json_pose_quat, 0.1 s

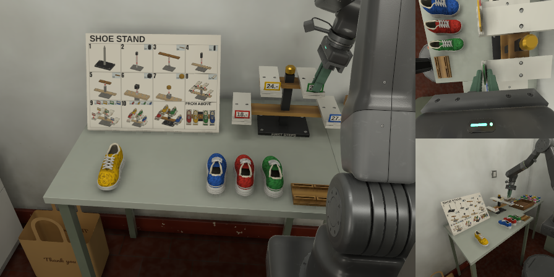R 588 -19 203, 0 26 -97, 100 -1 0, 12. Base. Camera -324 223 687, 80 5 -60, 6 -100 0
{"arm": {"position": [0.588, -0.019, 0.203], "rotation": [0.092, -0.705, -0.697, -0.093], "gripper": 0.012}, "base": [0.000, 0.000, 0.000]}

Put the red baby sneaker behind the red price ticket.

{"arm": {"position": [0.588, -0.020, 0.217], "rotation": [0.092, -0.705, -0.697, -0.094]}}
